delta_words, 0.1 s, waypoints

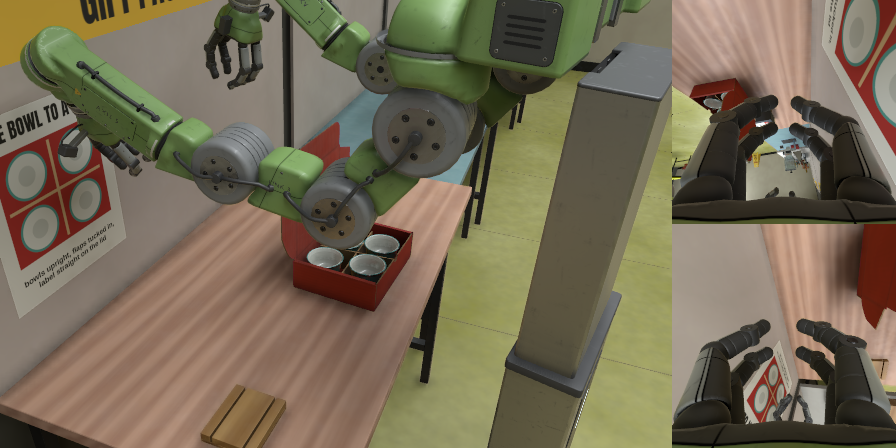R -208 372 1215, -26 95 17, 79 31 -53, 28, tips 19 -22 146, 18 22 146, -18 22 147, -18 -22 147. L -357 468 1001, 19 86 48, -83 -13 55, 13, tips 18 15 146, 18 -15 146, -18 -15 147, -18 15 146. Base. Camera 830, 1 51 86, 100 -3 0

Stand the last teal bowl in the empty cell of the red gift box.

R right 0 cw 1 close 1t500500500i500500500m500500500r500500500 L right 0 tipaway 0 open 1t500500500i500500500m500500500r500500500 B460448519
